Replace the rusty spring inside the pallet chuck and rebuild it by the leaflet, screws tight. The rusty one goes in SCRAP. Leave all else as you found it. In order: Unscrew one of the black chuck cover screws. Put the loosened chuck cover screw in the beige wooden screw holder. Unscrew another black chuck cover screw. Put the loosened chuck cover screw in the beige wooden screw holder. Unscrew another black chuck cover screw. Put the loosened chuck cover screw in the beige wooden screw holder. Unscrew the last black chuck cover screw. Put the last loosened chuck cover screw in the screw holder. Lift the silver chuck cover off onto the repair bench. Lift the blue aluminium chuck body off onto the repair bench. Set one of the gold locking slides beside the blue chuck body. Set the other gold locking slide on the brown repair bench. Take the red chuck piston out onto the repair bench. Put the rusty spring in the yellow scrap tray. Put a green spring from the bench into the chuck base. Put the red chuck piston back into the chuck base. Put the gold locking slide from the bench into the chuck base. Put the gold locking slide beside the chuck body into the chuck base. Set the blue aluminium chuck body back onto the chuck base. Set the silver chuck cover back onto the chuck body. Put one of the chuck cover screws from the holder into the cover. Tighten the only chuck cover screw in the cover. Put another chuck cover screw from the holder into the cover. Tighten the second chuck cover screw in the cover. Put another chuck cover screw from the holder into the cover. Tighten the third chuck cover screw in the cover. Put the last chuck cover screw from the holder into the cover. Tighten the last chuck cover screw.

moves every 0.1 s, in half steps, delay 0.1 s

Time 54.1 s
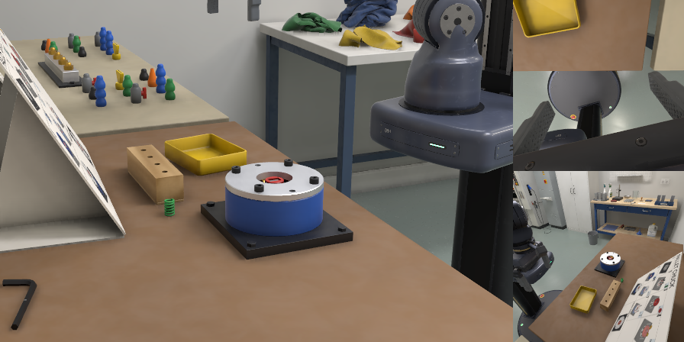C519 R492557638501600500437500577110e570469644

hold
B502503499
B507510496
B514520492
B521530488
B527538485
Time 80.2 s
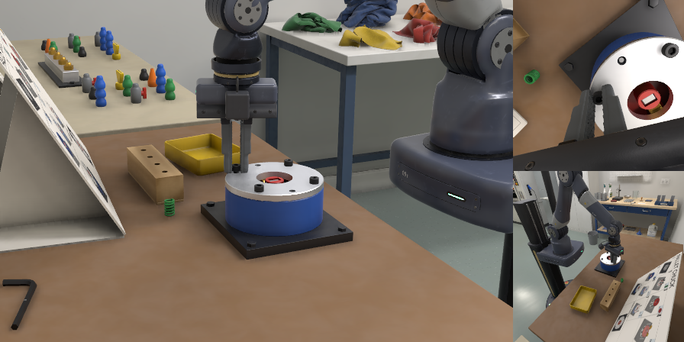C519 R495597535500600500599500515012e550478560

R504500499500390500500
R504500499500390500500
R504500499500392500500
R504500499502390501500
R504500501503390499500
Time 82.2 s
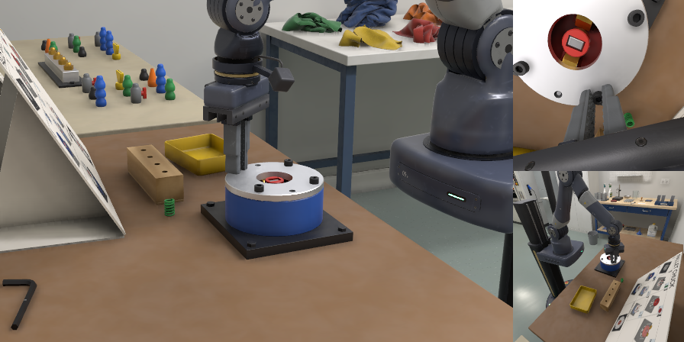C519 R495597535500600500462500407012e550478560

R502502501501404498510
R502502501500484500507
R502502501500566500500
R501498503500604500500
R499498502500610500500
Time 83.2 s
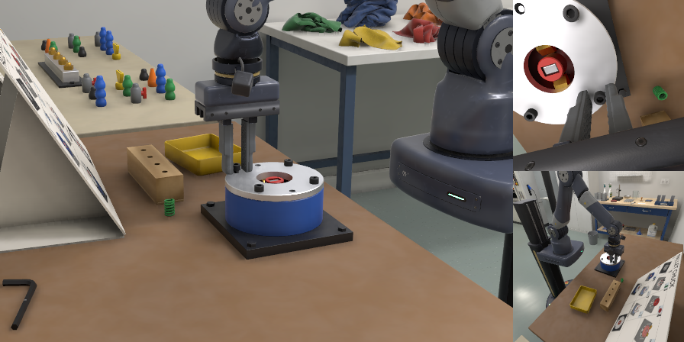C519 R496597535501600500404501472019e550478560

R500498500500608500500
R501500503500608500500
R501500503500610500500
R502498501498610499500
R500498500497610501500
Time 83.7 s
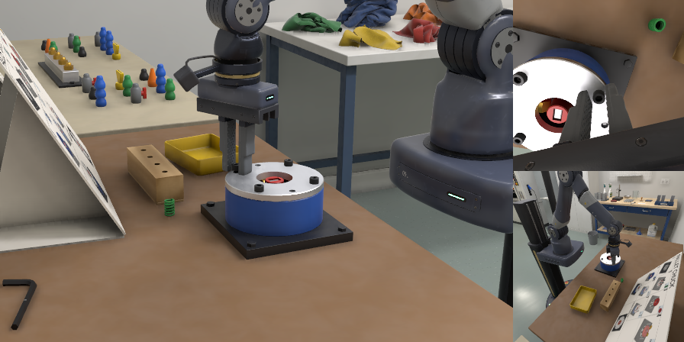C519 R496597535500600501420500560019e550478559

R499500502500610500500
R502500501500608500500
R502500501498608499500
R501498503498608499500
R499498502500608500500
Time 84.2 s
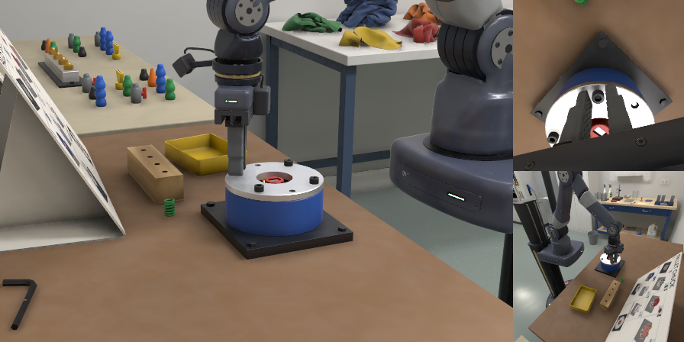C519 R496597535500600500523500597019e550478560

R500498500500608500500
R502500501498608499500
R502500501497608501500
R501498503500608500500
R501498503500608500500
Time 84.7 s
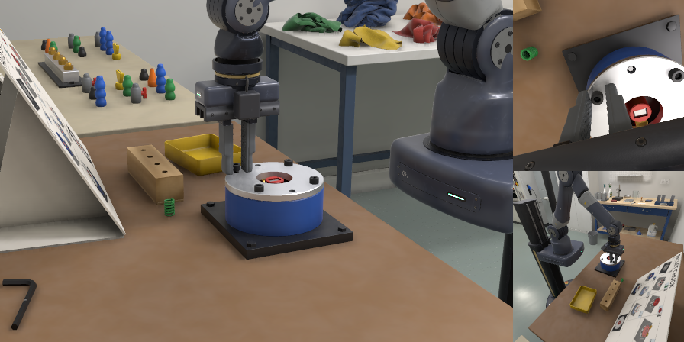C519 R496597535500600500596500529019e550478560

R500500500500608500500
R500500500500610500500
R500500500500610500500
R501498503497602501500
R501498503497562501500
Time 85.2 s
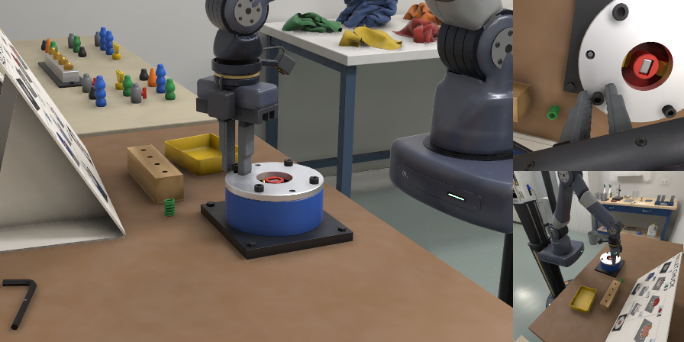C519 R495597535500600501574500433019e550478559

R501498503500522500500
hold
R500500500500500500481
hold
hold
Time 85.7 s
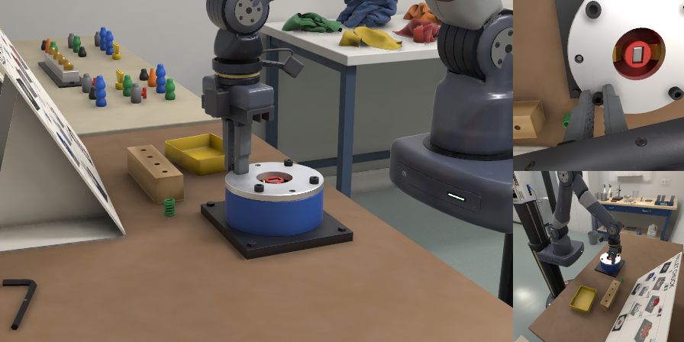C519 R495597535500600500560500420013e550478560

hold
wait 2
R502500501500456500500
R502500501500414500500
R502500501500400500500
R502500501500400500500
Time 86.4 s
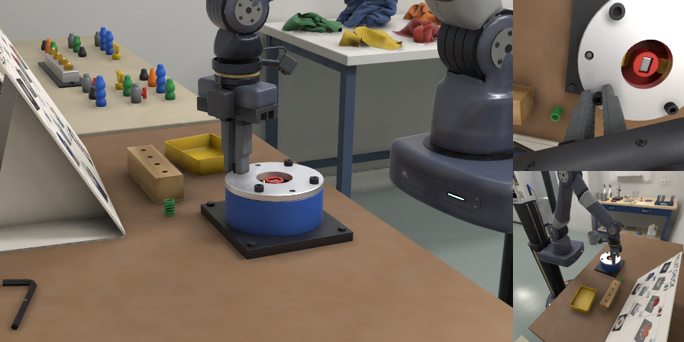C519 R495597535500600500582500443012e550478560

R503500499502400501500
R503500499502400501500
R503500499500398500500
R504500499500400500500
R504500499500400500500
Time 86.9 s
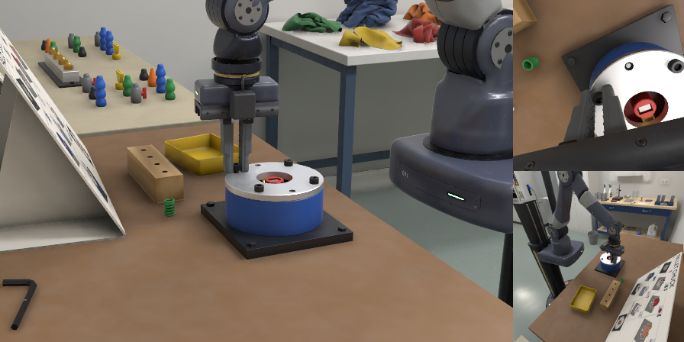C519 R495597535500600500594500535012e550478560

R504500499501398498500
R504500499501398498500
R504500499500398500500
R504500499500400500500
R504500501502400501500
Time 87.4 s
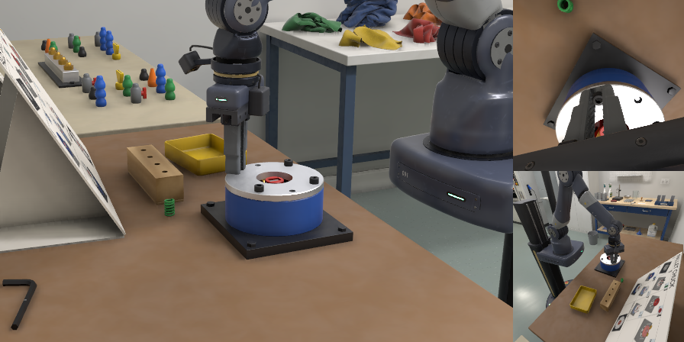C519 R495597535500600500524500597012e550478560

R506500502503400499500
R506500502503398499500
R506500502501398498500
R506500502501400498500
R506500502502400501500
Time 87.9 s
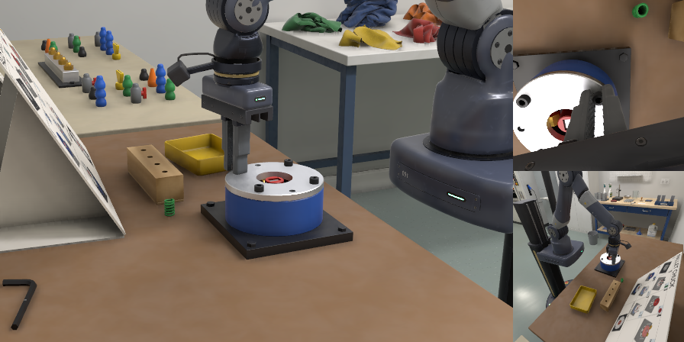C519 R495597535500600500434500575012e550478560

R504500501502398501500
R504500501503398499500
R503500503503400499500
R503500503500400500500
R503500503500400500500
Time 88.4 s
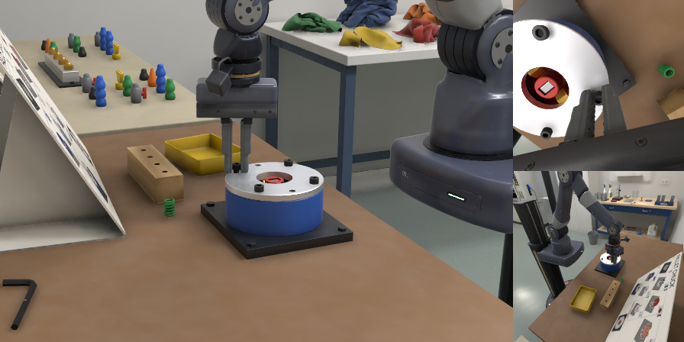C519 R495597535500600500400500498012e550478559

R501500503502400501500
R501500503502402501500
R502496501500426500500
R502492501500454500500
R501492503500478500500
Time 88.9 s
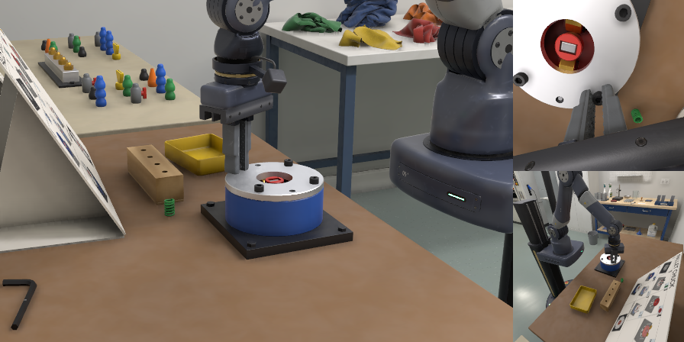C519 R495596535500600500445500417012e550478560

R501496503500492500500
hold
hold
R500474500500516500500
R500448500500532500500
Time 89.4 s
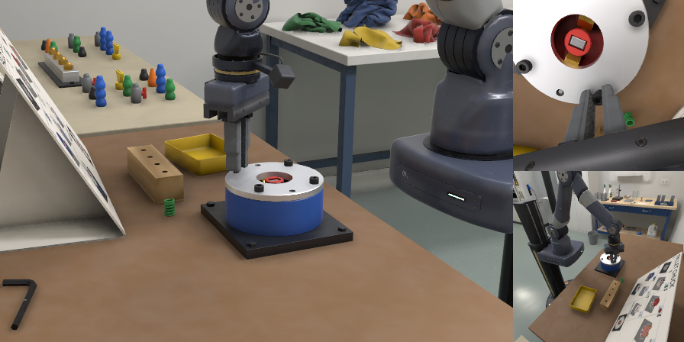C519 R496596535500600500454500411012e551478560

R502438501500536500500
R501440503500536500500
R499442504500536500500
R497446508500540500500
R482462526498546499500
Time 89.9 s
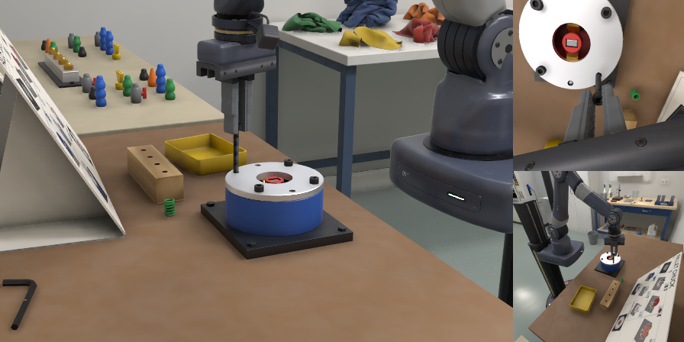C519 R495580535500600500428500431012e559473564

R467478545498554499500
R455492560500558500500
R449498567500562500500
R448500569500562500500
R447500570500564500500
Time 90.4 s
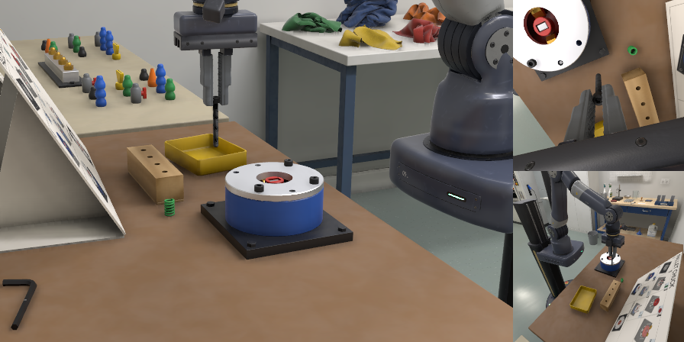C519 R486575547500600500403500475012e556474568

R448500569502562501500
R448498568502562501500
R450498569500562500500
R450500569500562500500
R450500569500562500500
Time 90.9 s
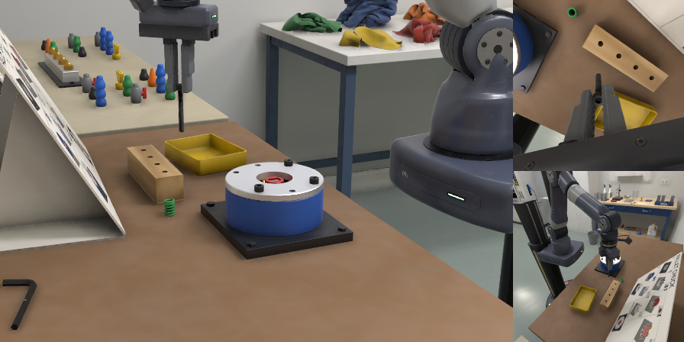C519 R472575567500600500407500536012e547478574

R449500567499562502500
R455510560499560502500
R464524549502556501500
R475542534502548501500
R486552521500540500500
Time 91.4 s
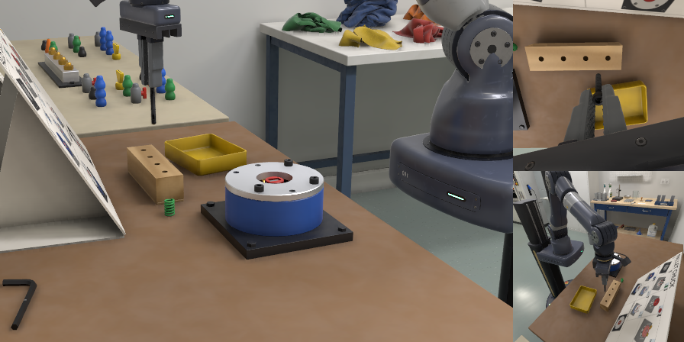C519 R459578584500600500441500581012e536485581

R495534509499524502500
hold
hold
hold
hold
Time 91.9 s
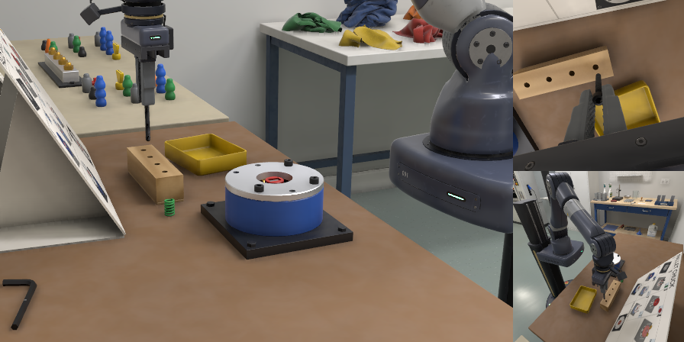C519 R457585586500600500458500591012e533488582

hold
R497506497
R492514493
R492518493
R495518496
R498520499500500500500
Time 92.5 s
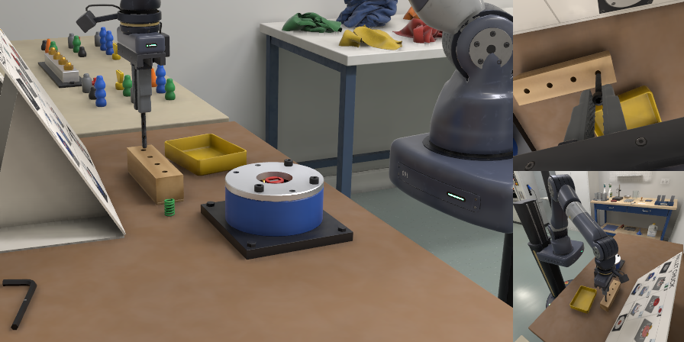C519 R455588585500600500458500591012e531489582

R502526501
R502534501
R502536501
R503528499
R502518501
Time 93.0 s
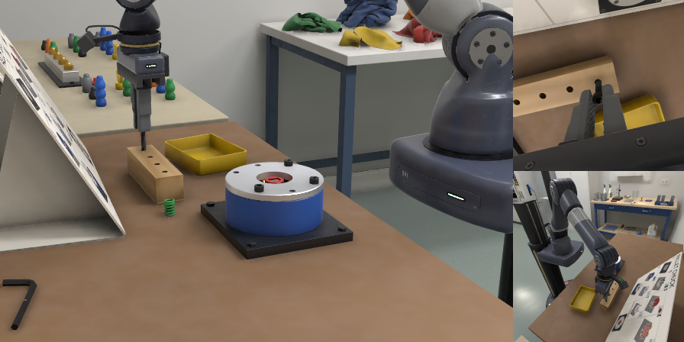C519 R455597585500600500458500591012e527493582

R502506501
hold
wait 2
R502498501500500500510
hold
hold
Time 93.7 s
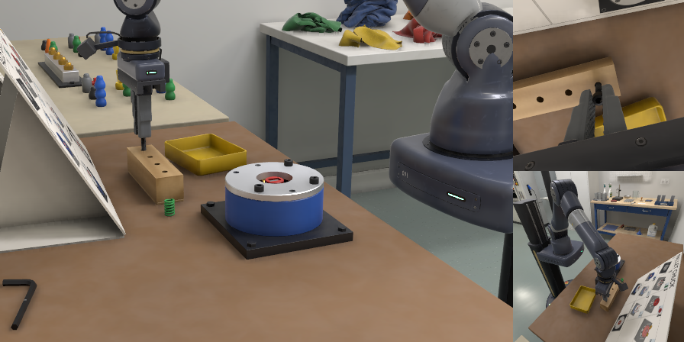C519 R455599585500600500458500591012e526494582

hold
hold
hold
hold
hold
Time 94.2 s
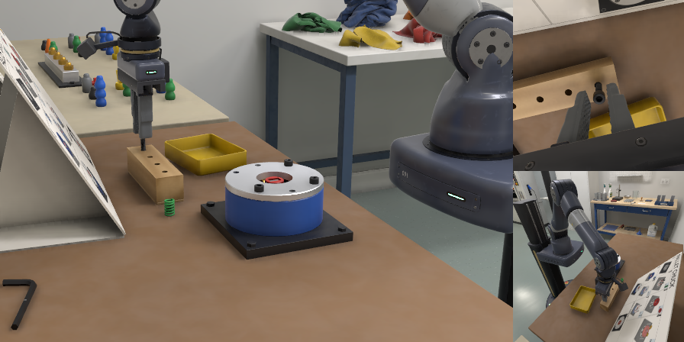C519 R455598585500600500458500591022e526494582

R502484501500516500500
R505466498500530500500
R521456484500536500500
R539460467500536500500
R556476450500534500500
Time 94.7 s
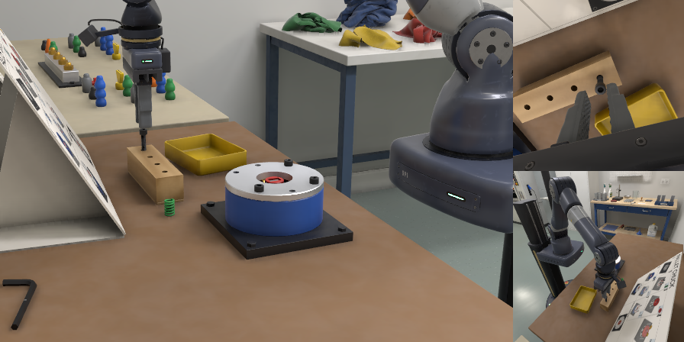C519 R457593584500600500475500597022e530490581

R570492440500536500500
R575498438498536499500
R575498438498534499503
R576498436498534499500
R577500434500536500500
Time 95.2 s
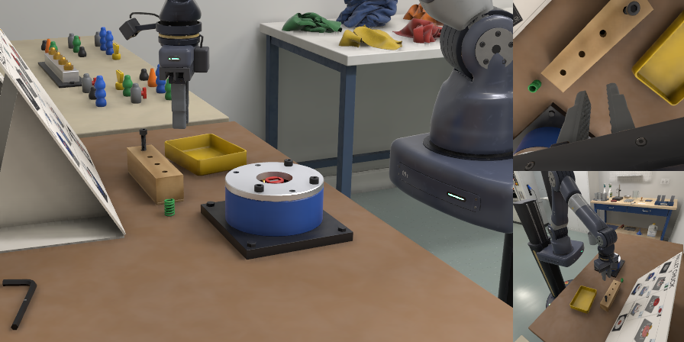C519 R475590568500600500509500600025e542480574

R573500437500536500500
R574498435498536499500
R573498437498534499500
R575500438498534499500
R573500437498534499500
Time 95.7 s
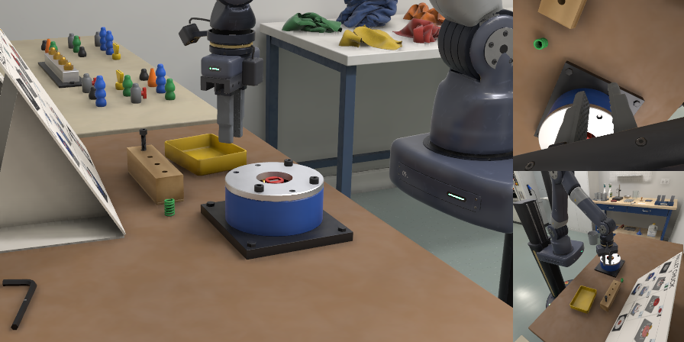C519 R495590549500600501542499591025e555474567

R576498436498536499500
R575498438498536499500
R573500439498536499500
R568508441499534497500
R558514451499532497500
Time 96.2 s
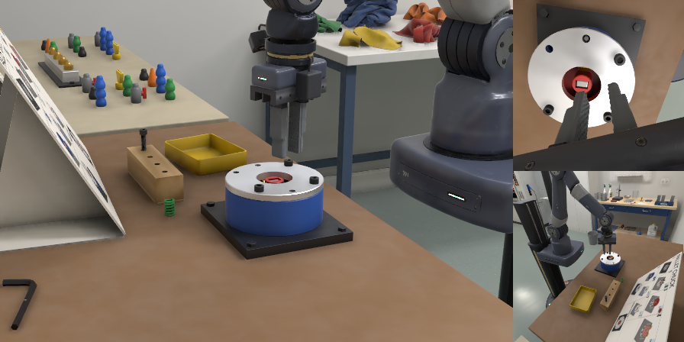C519 R515590531499600501570500571025e566471563

R533510472498520499500
R509502493
hold
hold
hold
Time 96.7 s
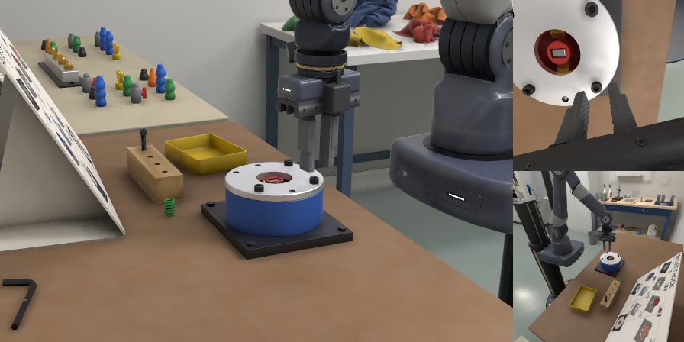C519 R523592524500600500580500560025e568471560

hold
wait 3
R497508501500502500495
R496518501
R497524501500500500500
R499524502
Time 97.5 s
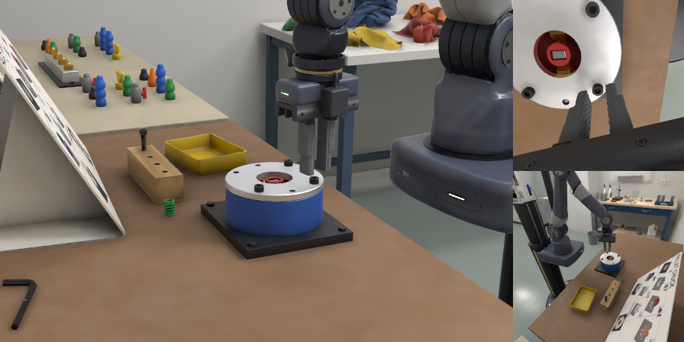C519 R522594524500600500580500559020e567472559

R501514503
hold
hold
R500498500500500500480
hold
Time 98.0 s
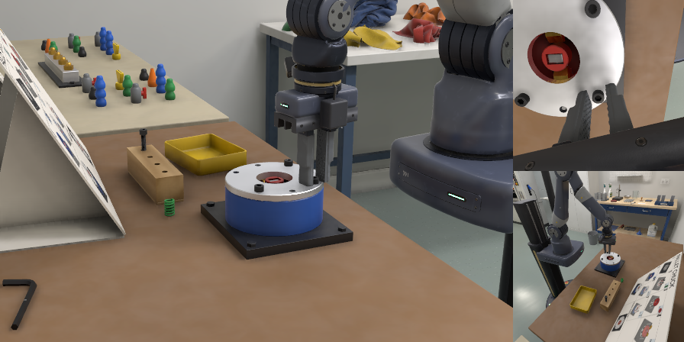C519 R522597524500600500580500560020e565473557

hold
hold
hold
hold
R499500502500454500500
R499500502500408500500
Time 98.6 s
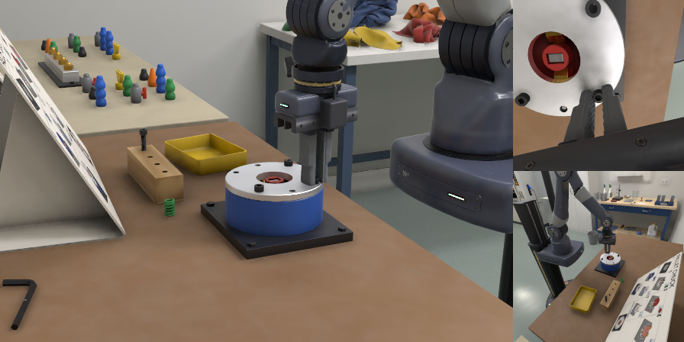C519 R522597524500600500577500564012e565473557

R499500502500394500500
R499500502500394500500
R499500502500392500500
R499500502499394502500
R499500502499392502500
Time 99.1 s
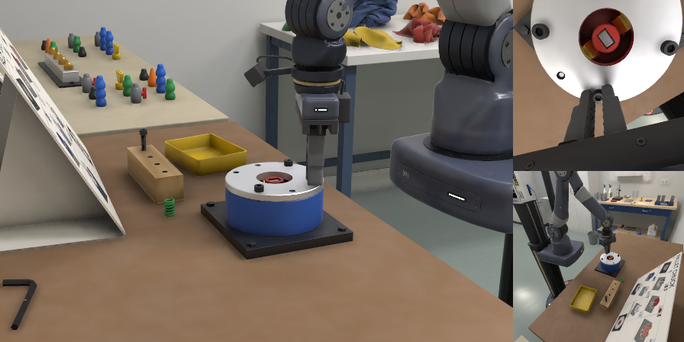C519 R522597524501600500487500599012e564473557

R499500502502394501500
R499500502502392501500
R499500502500392500500
R499500502499394502500
R499500502499392502500
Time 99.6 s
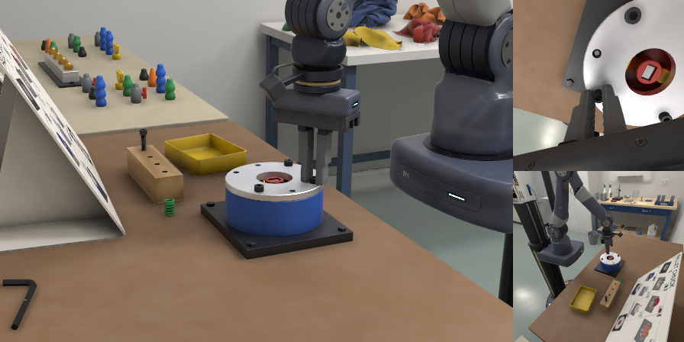C519 R522597524501600500409501541012e564473557

R499500502501392503500
R499500502501392503500
R499500502502390501500
R499502502500392500500
R499502502500394500500
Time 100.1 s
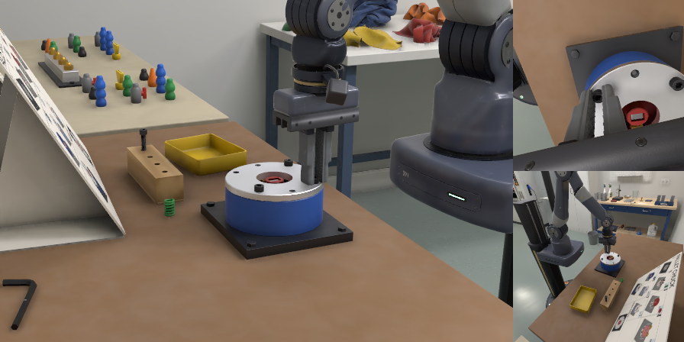C519 R522597524501600500419501442012e564473557

R499502502499394502500
R499502502499392502500
R499502502501394503500
R499502502501392503500
R499502502500408500510
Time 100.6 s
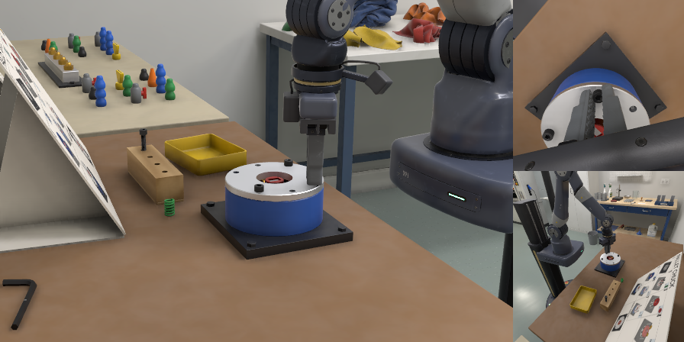C519 R522597524500600500507500400012e565473557

R499502502500484500507
R499502502500568500500
R502498501500602500500
R502498501500610500500
R502500501498610499500
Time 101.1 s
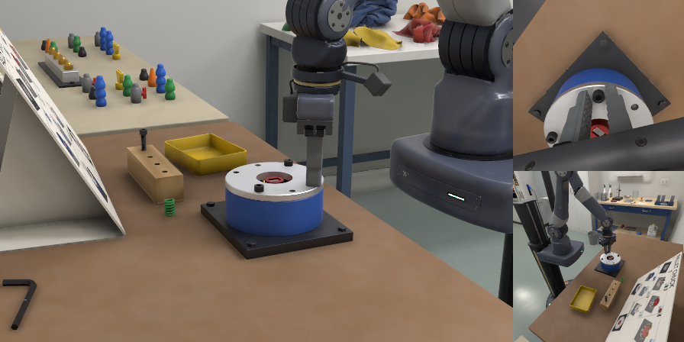C519 R522597524500600500479500402019e564473557

R499500502498610499500
R499498502500608500500
R500500500500610500500
R500500500498608499500
R499500502498610499500
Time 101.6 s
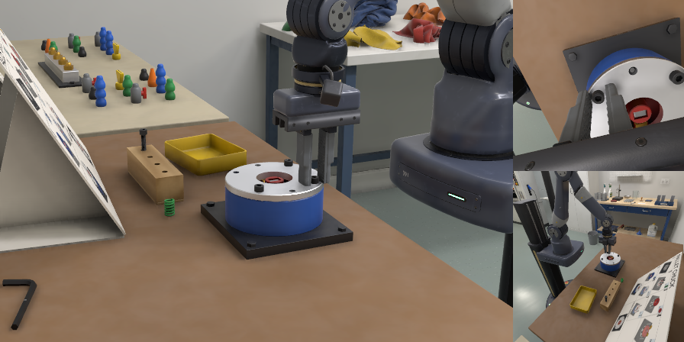C519 R522597524500600500405500468019e565473557

R501498503501610498500
R501498503501610498500
R500500500500610500500
R500500500498610499500
R501500503498610499500
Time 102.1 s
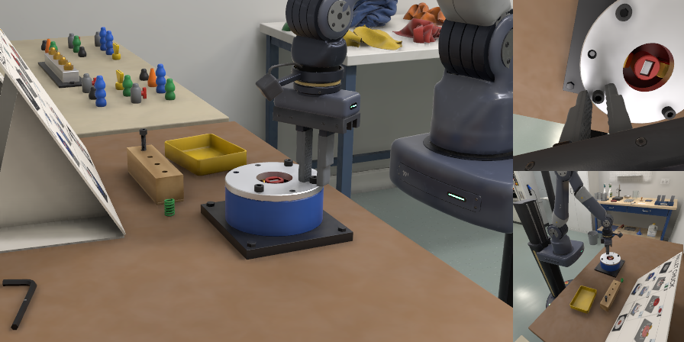C519 R522597524500600500425500567019e564473557

R501500503500608500500
R500498500500608500500
R500498500500610500500
R499500502498608499500
R501500503498610499500
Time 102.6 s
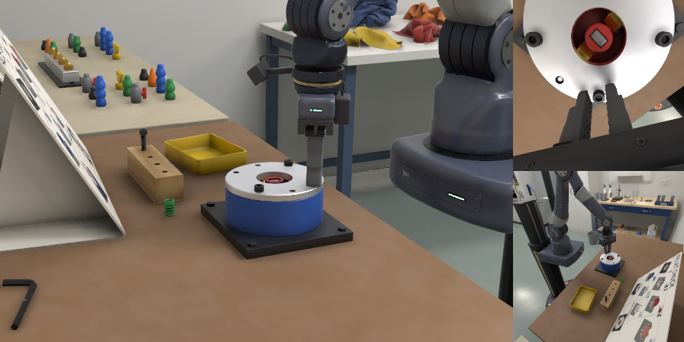C519 R522597524500600501520499598019e564473557

R501500503500610500500
R500498500500608500500
R500498500498610499500
R499500502498608499500
R501500503500608500500
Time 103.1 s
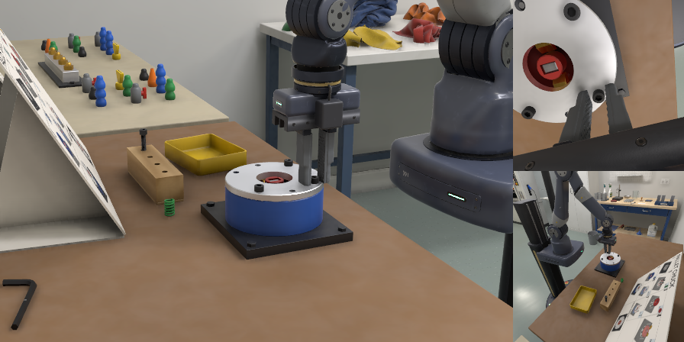C519 R522597524500600500595500531019e564473557

R501498503500608500500
R499498502500610500500
R499500502500600500500
R500500500500560500500
R502500501500522500500
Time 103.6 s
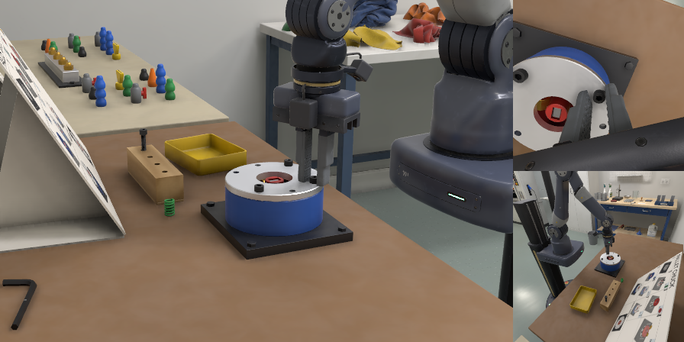C519 R522597524500600500583500444019e564473557

hold
R499498502500500500481
R499498502
hold
hold
